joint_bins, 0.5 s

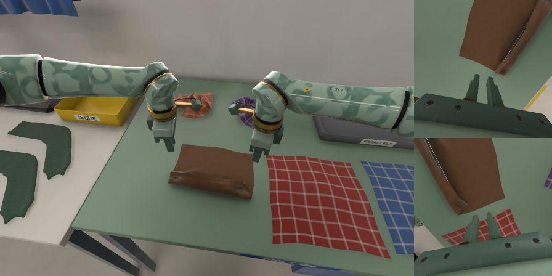R joints 91 21 -100 88 -123 94 -40, 490 -82 959, 1 -1 -100, 98 -19 1, 18. L joints 96 35 -107 95 -116 87 -46, 491 171 960, 1 0 -100, -99 -16 -1, 18. Torso joints 374. Base. Head 8 48. Camera 132 11 1409, 66 9 -74, 14 -99 0

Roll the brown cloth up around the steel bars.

119 112 124 90 133 118 98 89 116 107 126 89 134 119 95 87 128 128 128 128 128 128
